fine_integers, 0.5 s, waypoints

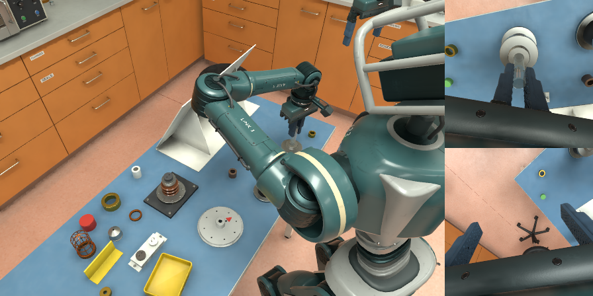R 419 -261 378, 0 0 -100, 0 100 0, 110. L 365 -20 140, 1 0 -100, -8 100 0, 15. Base. Camera -211 545 868, 61 -32 -72, -47 -88 0
41865,-26086,37795,14,31410,10,11000,36545,-1968,13960,-1332,31321,-24,1509,0,0,0

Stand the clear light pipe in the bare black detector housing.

41943,-26027,37792,28,31418,10,11000,36555,-1957,12514,-1317,31311,-97,3409,7,18,-4
